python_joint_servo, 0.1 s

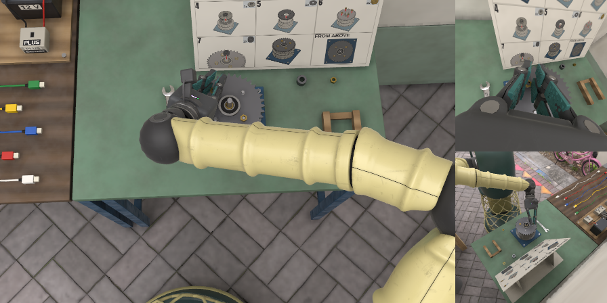R joints 124 12 70 117 68 83 116, 679 131 159, 76 -10 -64, -13 -99 0, 12. Torso joints 510. Camera 310 -22 1115, 25 8 -97, 31 -95 0
arm.servo_j([2.171, 0.201, 1.227, 2.049, 1.184, 1.449, 2.020])
arm.gripper.move(0.012)
torso.move(0.510)

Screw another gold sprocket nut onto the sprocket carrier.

arm.servo_j([2.163, 0.204, 1.217, 2.048, 1.170, 1.442, 2.022])
arm.gripper.move(0.000)
